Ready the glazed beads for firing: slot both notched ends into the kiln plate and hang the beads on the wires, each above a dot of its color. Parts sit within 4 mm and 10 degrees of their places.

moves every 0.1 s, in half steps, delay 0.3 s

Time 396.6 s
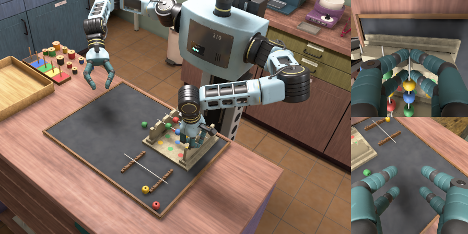C542 R444697507517562423402500478032t519475631i519524631m481524631r481476631e443666626 L531717462520596518442526423000t519508631i519492631m481492630r481508631e594646456

Li500503499m500503499r500497499
L502500501500502500500t500499500i500501500m500501500r500499500
Lt500502500i500498500m500498500r500502500
L502498501t500504500i500496500m500496500r500504500
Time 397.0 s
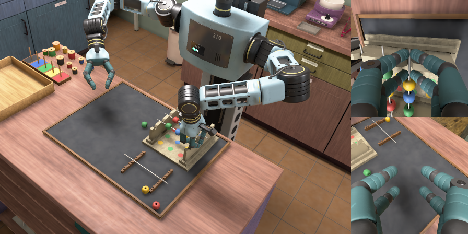C542 R444697507517562423402500478032t519475631i519524631m481524631r481476631e443666626 L531717462520596518442526423000t519508631i519492631m481492630r481508631e594646456

L502492499501498502500t500509500i500491500m500492500r500508500
L501482498501498504500t500514500i500487500m500488500r500512500e507492502
L503466495504496507500t500514500e514486504
L501454496507496510500t500511500
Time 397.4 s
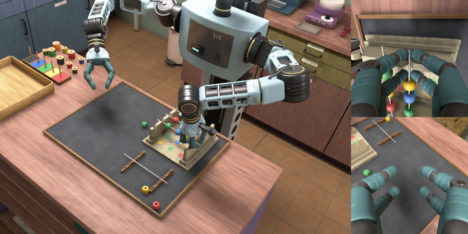C542 R444697507517562423402500479032t519475631i519524631m481524631r481476631e443666626 L531717462520596518441526424004t519510631i519490631m481490631r481510631e594646456

L492452500514494519500t500502500m500497500
L480458510520492525500t500498500i500499500
L464474525527488536500t500496500r500501500
L452492535533486540500
